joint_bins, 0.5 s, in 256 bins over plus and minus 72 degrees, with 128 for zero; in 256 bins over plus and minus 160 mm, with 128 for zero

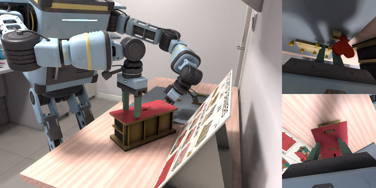R joints 98 17 -81 80 -104 92 162, 539 -60 123, 0 0 -100, -99 16 0, 57. L joints 96 31 -98 68 111 -88 -125, 474 197 32, -51 -19 -84, 36 -93 0, 24. Torso joints 445. Base. Camera 1037 -539 426, -65 68 -33, 72 70 3

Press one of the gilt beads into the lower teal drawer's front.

128 128 128 128 128 128 128 132 128 128 128 127 128 128 127 0 128 128 128 128
